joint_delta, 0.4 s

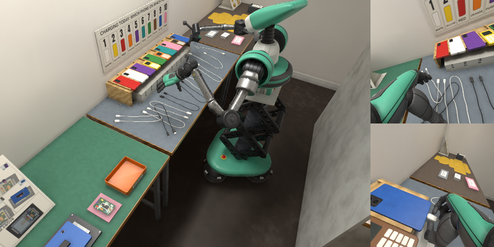R joints 89 35 -85 75 41 -98 135, 660 -287 112, 37 -1 -93, -1 -100 1, 10, tips 18 29 107, 18 64 107, 6 45 64, -10 43 56, -22 42 51. L joints 6 54 33 124 53 -96 36, 436 428 203, 7 -16 -98, -91 -42 0, 96, tips 15 12 123, 21 -106 124, 4 -106 125, -13 -107 122, -28 -104 102. Torso joints 227. Base. Camera -85 1346 1014, 28 -64 -72, -88 -46 6

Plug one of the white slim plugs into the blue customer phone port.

R493525501539489515513499t500499500i499500501m500498510r500499507l501496506 B500500500
